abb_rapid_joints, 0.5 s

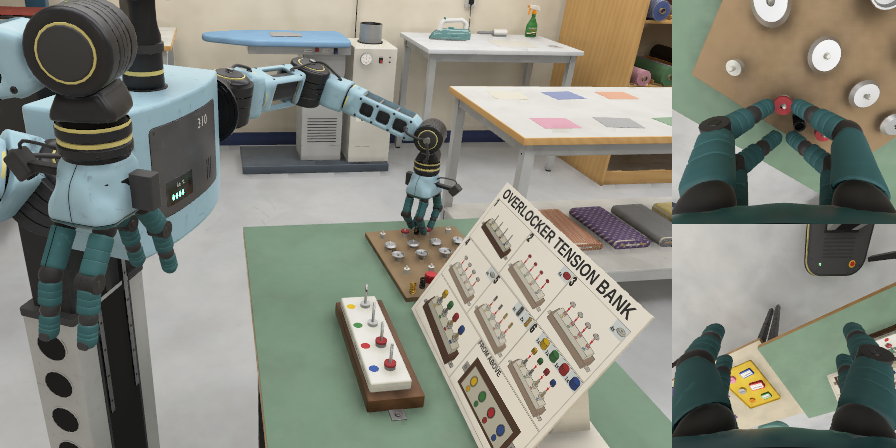R joints 47 128 -18 123 -49 102 106, 260 -396 349, 0 0 -100, 0 100 0, 112, tips 19 -66 131, 19 66 131, -19 66 131, -19 -66 131. L joints 81 81 -98 83 -89 72 -110, 432 518 31, 0 0 -100, -38 -93 0, 14, tips 19 14 131, 19 -17 131, -19 -9 129, -19 10 129. Torso joints 729. Base. Camera 578 -807 660, -23 87 -44, 96 28 5
T_ROB_R: MoveAbsJ [46.8,128.4,-18.3,123.3,-49.0,101.8,105.8], vmax, fine, tool0;
T_ROB_R: g_MoveTo 111.7;
T_ROB_R: Set_thumb [18.6,-65.8,131.2];
T_ROB_R: Set_index [18.6,65.7,131.2];
T_ROB_R: Set_middle [-18.6,65.7,131.2];
T_ROB_R: Set_ring [-18.6,-65.7,131.2];
T_ROB_L: MoveAbsJ [80.5,81.1,-97.8,83.4,-89.3,72.4,-109.9], vmax, fine, tool0;
T_ROB_L: g_MoveTo 14.4;
T_ROB_L: Set_thumb [18.6,14.1,131.1];
T_ROB_L: Set_index [18.6,-16.5,130.7];
T_ROB_L: Set_middle [-18.6,-9.5,129.3];
T_ROB_L: Set_ring [-18.6,9.7,129.2];
Set_torso [729.5];
Set_base [0.0,0.0,0.0];

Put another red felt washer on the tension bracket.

T_ROB_L: MoveAbsJ [82.7,82.9,-95.8,88.4,-90.5,76.5,-107.5], vmax, fine, tool0;
T_ROB_L: g_MoveTo 0.1;
T_ROB_L: Set_thumb [18.6,10.7,129.8];
T_ROB_L: Set_index [18.6,-11.8,129.3];
T_ROB_L: Set_middle [-18.6,-8.9,128.8];
T_ROB_L: Set_ring [-18.6,9.2,128.7];
Set_base [-0.1,0.0,0.0];
